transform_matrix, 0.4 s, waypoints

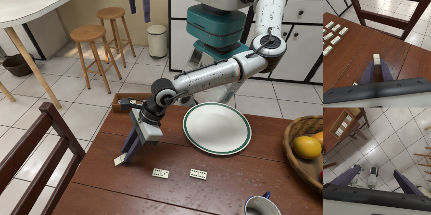R 375 -148 267, 0 0 -100, 0 -100 0, 128. L 711 333 32, 54 -8 -84, -15 -99 0, 25. Camera 760 665 567, -35 -60 -72, -84 54 -4
right matrix: 1.000 -0.001 0.001 0.375 -0.001 -1.000 0.000 -0.148 0.001 0.000 -1.000 0.267; gripper: 0.128
left matrix: 0.826 -0.154 0.543 0.711 -0.128 -0.988 -0.085 0.333 0.549 0.001 -0.836 0.032; gripper: 0.025

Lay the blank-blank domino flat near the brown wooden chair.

left matrix: 0.828 -0.155 0.539 0.707 -0.129 -0.988 -0.086 0.333 0.546 0.002 -0.838 0.018; gripper: 0.022
